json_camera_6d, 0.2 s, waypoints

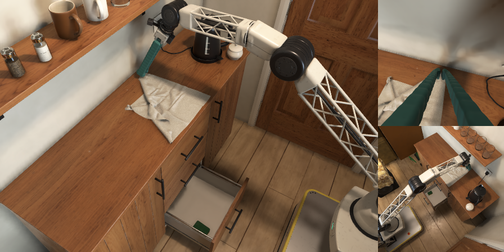R -239 -293 1594, -45 44 78, 39 -69 61, 7. Camera 1822, 3 -65 -76
{"arm": {"position": [-0.239, -0.293, 1.594], "rotation": [-0.808, -0.572, -0.141, 0.386, -0.695, 0.607], "gripper": 0.007}}

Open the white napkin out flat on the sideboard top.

{"arm": {"position": [-0.236, -0.296, 1.588], "rotation": [-0.809, -0.571, -0.140, 0.386, -0.695, 0.607], "gripper": 0.044}}
